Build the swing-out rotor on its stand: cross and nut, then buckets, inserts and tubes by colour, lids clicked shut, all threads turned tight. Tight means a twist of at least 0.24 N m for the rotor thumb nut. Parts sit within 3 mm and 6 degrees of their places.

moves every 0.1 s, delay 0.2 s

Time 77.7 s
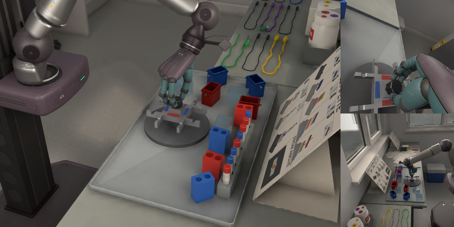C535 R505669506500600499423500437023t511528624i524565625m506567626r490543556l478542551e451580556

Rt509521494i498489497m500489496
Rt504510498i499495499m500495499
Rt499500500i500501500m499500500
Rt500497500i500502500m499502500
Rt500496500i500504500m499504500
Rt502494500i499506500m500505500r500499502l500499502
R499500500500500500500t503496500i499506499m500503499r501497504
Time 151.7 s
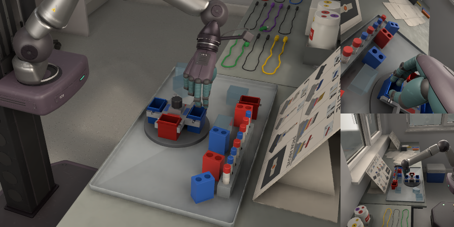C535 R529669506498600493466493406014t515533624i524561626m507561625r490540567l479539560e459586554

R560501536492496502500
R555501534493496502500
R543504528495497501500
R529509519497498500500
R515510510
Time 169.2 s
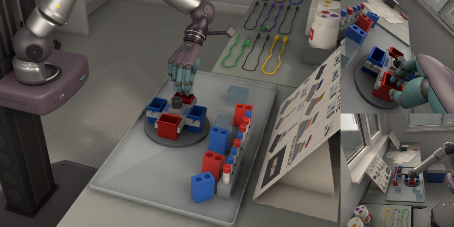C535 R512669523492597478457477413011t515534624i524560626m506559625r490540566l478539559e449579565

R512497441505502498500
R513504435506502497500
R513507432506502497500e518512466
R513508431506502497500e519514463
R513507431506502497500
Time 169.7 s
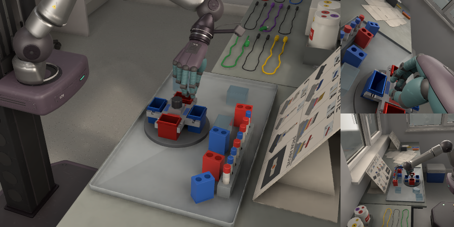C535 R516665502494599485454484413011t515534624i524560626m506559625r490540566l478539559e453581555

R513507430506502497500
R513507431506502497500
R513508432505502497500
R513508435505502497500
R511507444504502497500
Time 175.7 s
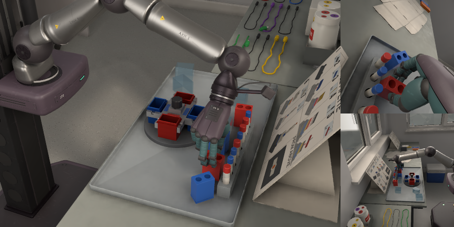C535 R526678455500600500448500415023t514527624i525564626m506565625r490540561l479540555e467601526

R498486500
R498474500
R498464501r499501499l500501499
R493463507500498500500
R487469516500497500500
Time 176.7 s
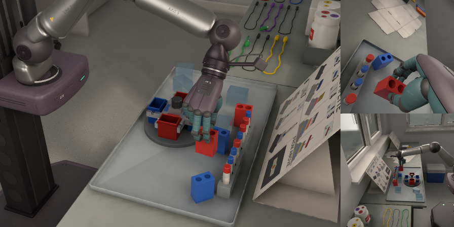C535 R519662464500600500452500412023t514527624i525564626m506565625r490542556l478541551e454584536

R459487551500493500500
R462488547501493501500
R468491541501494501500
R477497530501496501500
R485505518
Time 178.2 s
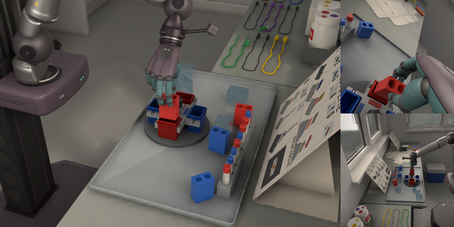C535 R499659492500600500464500407023t514527624i525564626m506565625r490542556l478542551e432568549

hold
hold
hold
hold
hold
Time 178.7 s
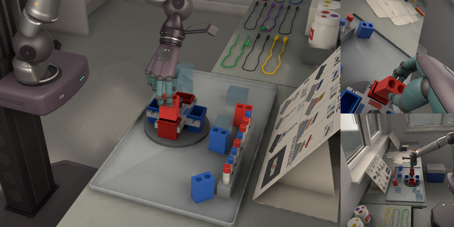C535 R499659492500600500464500407023t514527624i525564626m506565625r490542556l478542551e432568549

hold
R499500499500502500500
R499502499500503500500
R499503499500504500500
R499504500
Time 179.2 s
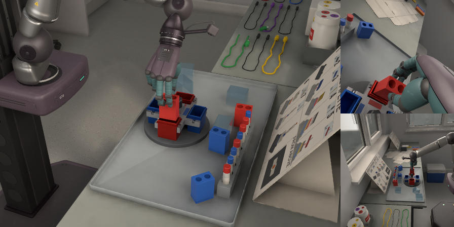C535 R499659492500600500464500407023t514527624i525564626m506565625r490542556l478542551e433569549

R499505500500502500500
R499506500
hold
hold
hold
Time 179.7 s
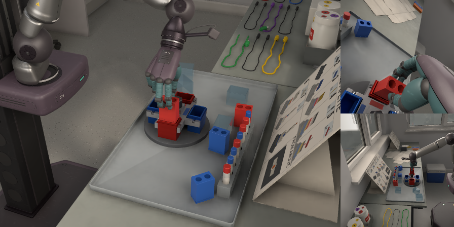C535 R499661492500600500460500408023t514527624i525564626m506565625r490542556l478542551e434569549

hold
Rt505532487i496480493m500485494r500501499
hold
R499504500t507543479i495475490m499479491r500501500
R499509501t507545477i496473489m498478490
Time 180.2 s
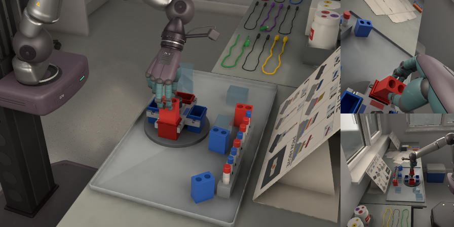C535 R499661492500600499460500408023t514527624i524564626m507565625r490542556l478542551e435569549

R499516501t508545476i498473488
R498523502t509546476i501473489
R499528502
R499530502t507545477m499477489
R499529502
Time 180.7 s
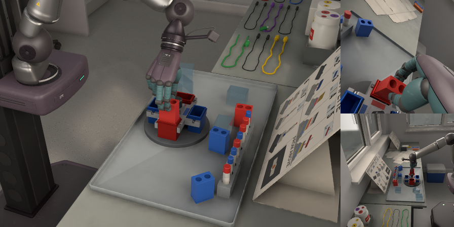C535 R499663491501600499461499408022t515527624i524564626m507564625r490543556l478542551e436570549

Ri491476490
R499521503
Rm495481492
hold
hold
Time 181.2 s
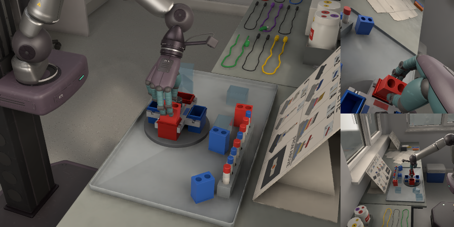C535 R499667491501600498460499408022t515525624i525562625m510562623r490543556l478542551e438571549

hold
hold
hold
hold
hold
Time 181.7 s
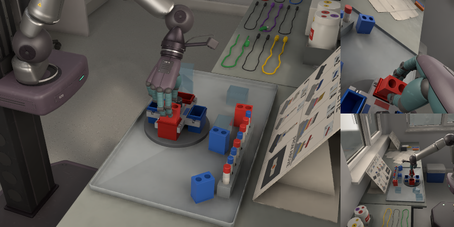C535 R499668492501600499460499408022t515525624i524562625m509563623r490543556l478542551e438571549

R499510501t503533487i497484494m497487495
R499505500t501508498i499496499m499496499
R499502500t500498500i500501500m500501500
R499500500500500501500t500497500i500504500m501503500
Rt500496500i500507500m501506501r500500501l500500501
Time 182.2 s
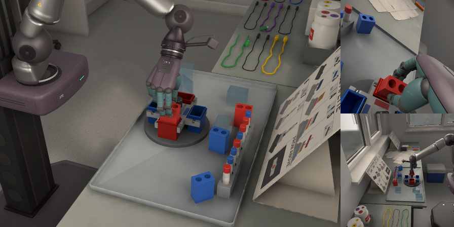C535 R499668492501600499460499408024t515524624i524562625m509563623r490543556l478542551e438571549

R499498500t500498500i500508500m500508502r500498503l500500503
R500494500500497500500t500501500i500505500m499506502r500497504l500499503
R501491500501495500500i500502500m497501501r500499505l501498505
R501492500t500503500r500499503
R500495500r500500502l500500503
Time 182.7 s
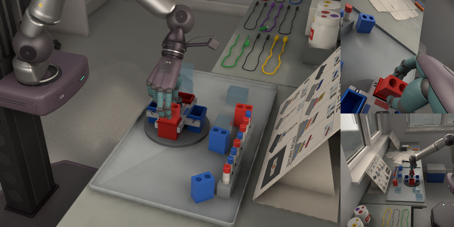C535 R499667492500600499462499408035t515521624i524571625m509571625r490541559l478541554e437571549

Rt500501500r500500502l500500502
R499499500r500500502
Rr500500502
Rr500500502l500500501
Rr500500502
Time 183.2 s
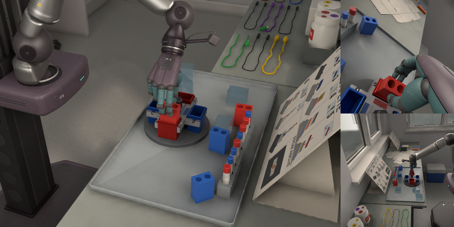C535 R500665492500600500465500407032t515523624i524571625m507570625r490541564l478540558e436570549

hold
hold
Rl501499501
Rt500504500i500496500m500496501
hold
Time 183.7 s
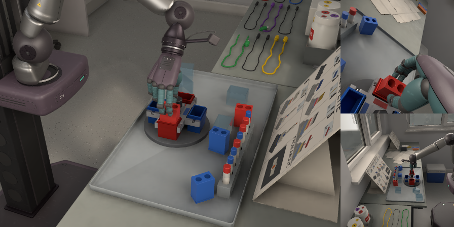C535 R500665492500600500464500407032t515523624i524571625m507570625r490540566l478540559e436570549

Rt500504500i500495500m500496500
Rt500499500i500495500m499500500
Rt501506499i500498500m499496499
Rt502525492i498490496m499488495r500500498l500501498
Rt505541482i497482493m499480491r500500497l500500497
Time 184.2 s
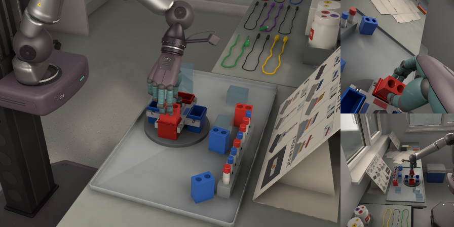C535 R500665492500600500464500407027t515524624i524566626m506567626r490540566l479539560e436570549

Rt506545477i497478491m499477489l501500497
Rt506544477i497477491m499477489r500500497l501500497
Rr500500497
Rl500500498
Rr500500497l500500498
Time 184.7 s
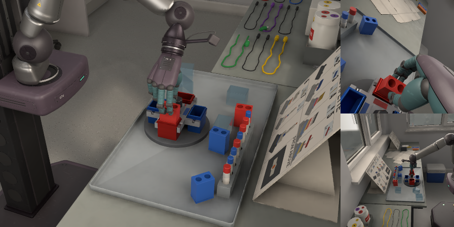C535 R500665492500600500465500407022t515529624i523566625m505566625r490540562l479539556e436570549

R499502500500500499500
R498506501499500498500r500501497l500501498
R497510502498500497500
R496514503497500496500
R496517504498500496500t505543478r499501498l500501498
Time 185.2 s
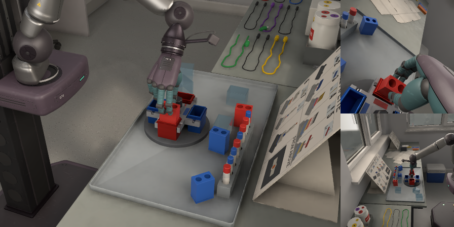C535 R500666492501600499465499406022t515529624i522566625m504566625r491541558l479540553e435570549

R496517504498500496500t506543477
R495518503499501496500
R496518503499501496500r500502499l500501499
R497517502500501498500
R500517501502500504500
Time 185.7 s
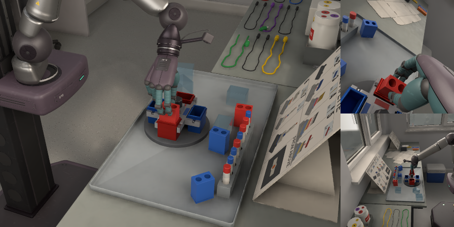C535 R499667492508600494465497406022t515529624i522566625m504565624r490542556l478541551e433569550

R502517500504500509500
R503517500505500510500
R501517501504500506500
R498517502501500498500
R495517503499500493500
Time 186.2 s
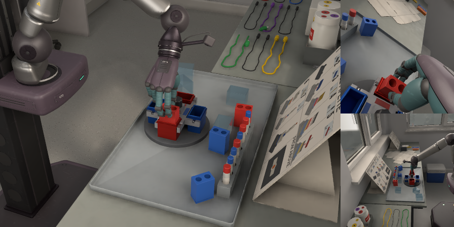C535 R500668492502600496465497406022t515529623i522566625m504565624r490543555l478542550e437571549

R495517504498500492500
R496517503499501496500
R499517502502501504500
R502517501504501508500
R503517501505500510500
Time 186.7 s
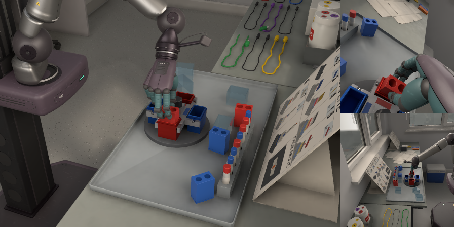C535 R499669492510599494465497407022t515528624i522566625m504565624r490543555l478542550e435570551

R502517501503500506500
R498517502500500499500
R496517503499500495500
R497518503500500496500
R498517502501500500500
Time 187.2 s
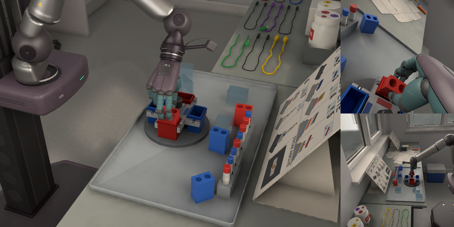C535 R500671492503600496465497407022t515528623i522565624m504565624r490543555l478542550e437571550

hold
hold
hold
hold
hold
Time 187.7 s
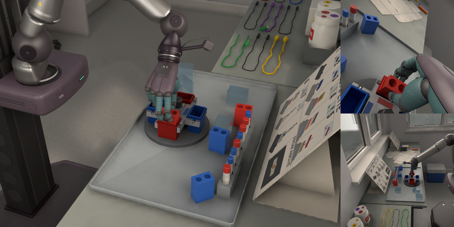C535 R499671492505600495465497406022t515528623i522565625m504565624r490543555l478542550e437571550

hold
hold
hold
hold
hold
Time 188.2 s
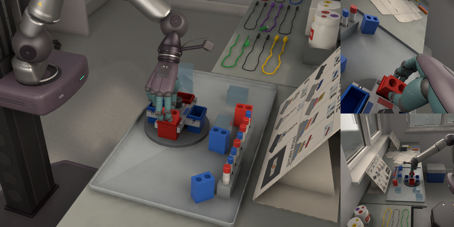C535 R499671492505600495465497406022t515528623i522565625m504565624r490543555l478542550e437571550

hold
hold
hold
hold
hold
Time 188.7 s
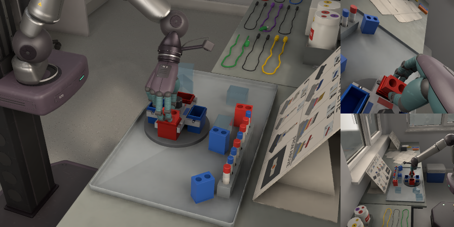C535 R499671492505600495465497406022t515528623i522565625m504565624r490543555l478542550e437571550

hold
R498509501t505536485i499482494m501482493
R498505500t501515496i500493498m501493498
R498502500t500499500i500501500m500501500
R499500499t499497500i499503500m499503500
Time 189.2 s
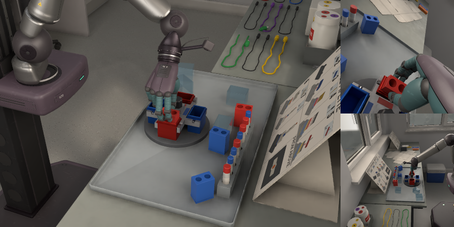C535 R499671492505600495465497406022t515528624i523565625m505565624r490543555l478542550e437571550

R499496499501501501500i499503500m499503500
R498491499502501501500
R498487499503501503500
R498486498504501504500t500498500i501499500m500499500r500499502l500499501
Ri501500500m501500500r500496504l501498505
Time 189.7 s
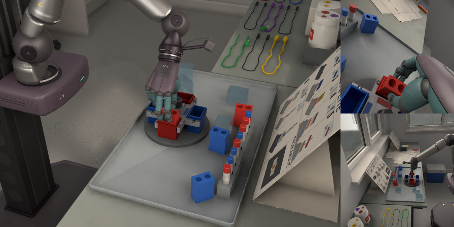C535 R499670492504600497464499407029t514525624i522569625m504569624r490543555l478542550e436570550

R499495499i501500501m501501501r500499505l500498504
Rt501500501i501501501m501501501r500499503l501498506
Rm501501501r500500506
Rl501500504
Rr500499505l500500502
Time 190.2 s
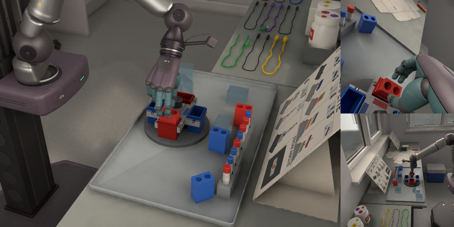C535 R499667492500600500463500407031t515523624i523569626m505569625r490541560l478539556e436570549

Rt500506500i500494500m500495500r500500502l500500502
R499499500
Rt500506500i500494500m500494500
R499498500t500505499i500497499m500497499
R499501500t500509498i500496499m500496499r500500499l500500499
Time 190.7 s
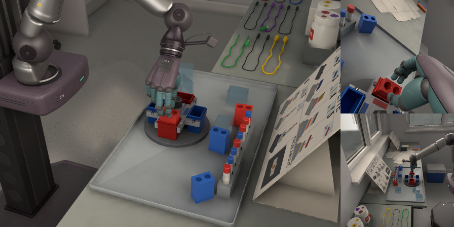C535 R499667492500600500463500407022t515528625i524564626m506565626r490540566l479539560e436570549

R499506500t500509498i500495499m500496499r500500498l500501498
R498512500m500497499r500500497l501500497e505502496
R497519500t501505499i500498500l501501498
R497524500r500501498
R497529500l500500499
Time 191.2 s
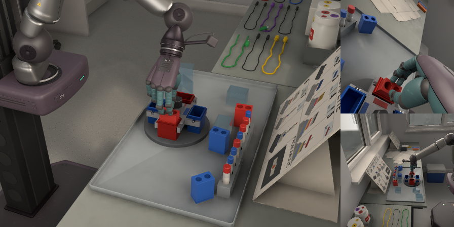C535 R499667492501600500464500407014t515532624i524560625m506562625r490540564l479539557e436570548

R498528501t501506498r500501498l500500499
Rt501507498i499499500l500500498
Rt502509497m500497499r500500497
Rt502510497i499498499m500496499l500501498
R498516501t502511497i499497499r499501498
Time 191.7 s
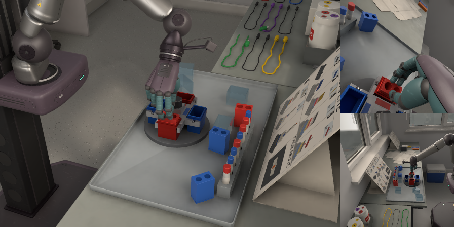C535 R499670492502600499463500407014t514532624i524559625m506562624r490541561l479540555e438571548

R499510501t502512497m500495499
R499503501t502513497i499496499m500494499
R499497501t502514496i499495499m500494498
R500494500t502515496m500493498r500500501
R500494500t503515495i499493498m500492497
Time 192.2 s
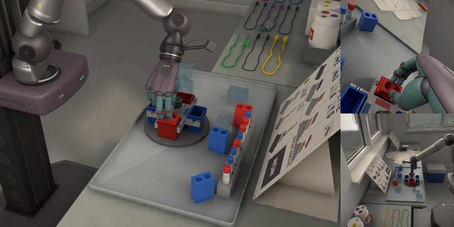C535 R499670492501600500463500407014t514533623i523560625m506563625r490542559l478541554e437571548

Rt503516495r500500499
Rt500491503i501505501m500502501r500499504l500499503
hold
Rl500499503
Rr500500502
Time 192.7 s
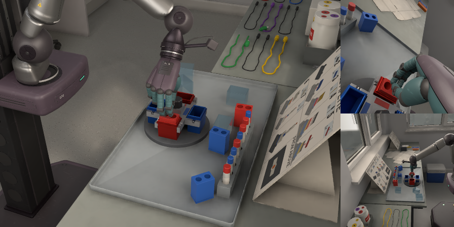C535 R499669492500600500463500407003t516541622i523558624m506559624r490541561l478540555e437570548

Rr500500502l501500502
Rr500500502
hold
Rr500499501l500500501
Rl500499501
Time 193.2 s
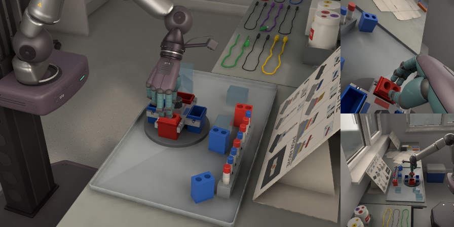C535 R499669492500600500463500407015t515532625i524562625m506562625r490541565l479540558e437570548

hold
hold
hold
hold
hold
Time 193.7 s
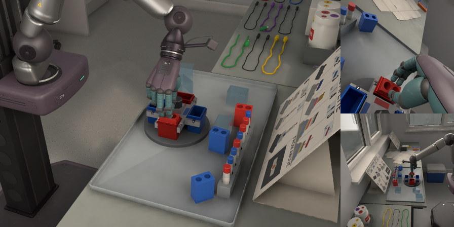C535 R499669492500600500463500407015t515531625i524562625m506562625r490540566l478539560e437570548

hold
hold
hold
hold
R499491499t500496500i500504500m500504500
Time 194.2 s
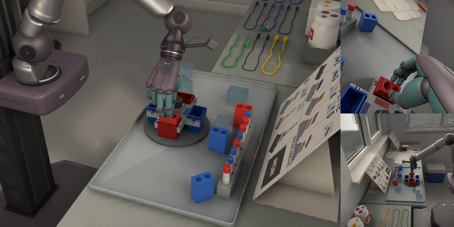C535 R499669492500600500463500407015t515531625i524562625m506562625r490540566l478539560e437570548

R499483498500499500500t500484500i500516500m500516500
R501479492500496500500t500481500i500519500m500520500
R504483484500492500500
R510492470500487500500i500507500m500507500
R515500457500483500500
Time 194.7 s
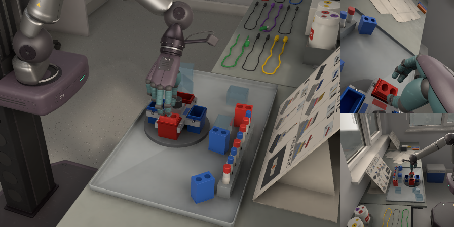C535 R499664491500600500466500406047t515516625i524578625m506578625r490540566l478539560e434569548

R518507447500479500500
R519509442500477500500
R520510441500476499500
R520510440500476499500
R521510440499476499500
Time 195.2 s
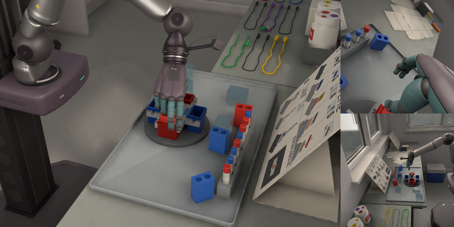C535 R506665472499600501491500400055t515512625i524582625m506582625r490540566l478539560e439572539

R520510439499476499500
R520510441499477499500
R519509444500478499500
R516508453500481499500
R512506464500486499500
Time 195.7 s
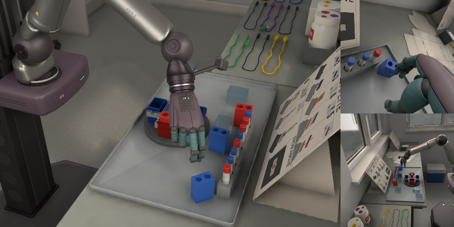C535 R514669448499600500524500403055t515512625i524582625m506582625r490540566l478539560e443580522

R507503478499491499500
hold
hold
hold
hold
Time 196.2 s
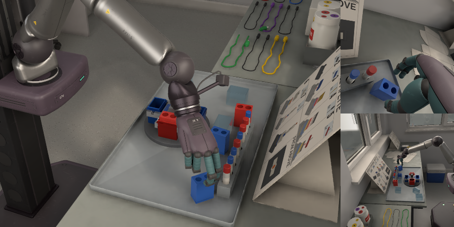C535 R518671436500600500540500408055t515512625i524582625m506582625r490540566l478539560e443584513

hold
hold
R500499502
hold
hold
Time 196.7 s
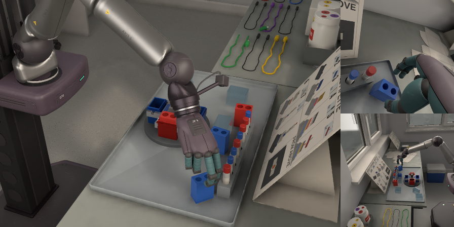C535 R518671436500600500540500408055t515512625i524582625m506582625r490540566l478539560e443584513

hold
R499500501
hold
hold
hold
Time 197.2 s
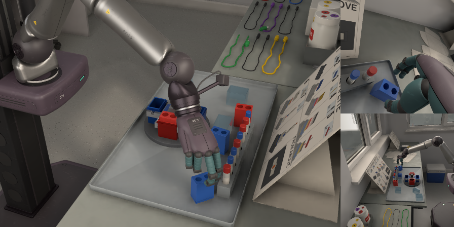C535 R519671436500600500540500408055t515512625i524582625m506582625r490540566l478539560e443584513

R499500500t500507500i500495500m500495500
R499503500
R499507500i500495500m500495500
R499512500501501500500t500504500i500495500m500495500
R499516500t500505499i500498500m500497500
